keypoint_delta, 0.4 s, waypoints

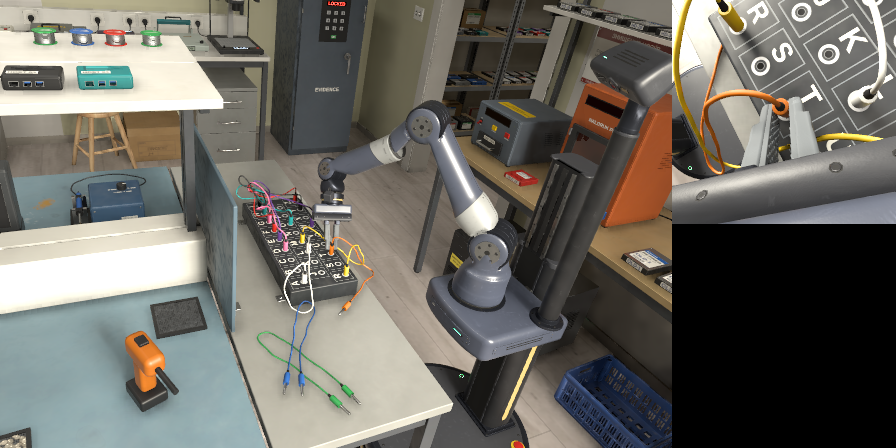R 85 849 1269, 8 81 -58, -99 -1 -14, 12. Base. Camera 924, 6 52 85, 99 -12 0

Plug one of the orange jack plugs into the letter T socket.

R499498501515499501486499497 B500501500
